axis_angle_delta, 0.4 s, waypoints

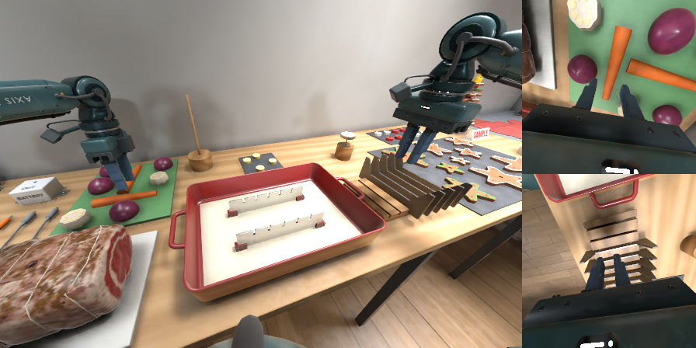R 449 -356 150, 1 1 -100, 97 26 1, 18. L 503 330 67, -14 -4 -99, 96 24 -15, 42. Base. Head -3 34. Camera 118 -5 339, 82 -5 -56, -5 -100 0

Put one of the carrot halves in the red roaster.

right position: 0.0 0.0 0.0
left position: -0.2 0.0 -4.3; gripper: 3.6
base: 0.0 0.0 0.0
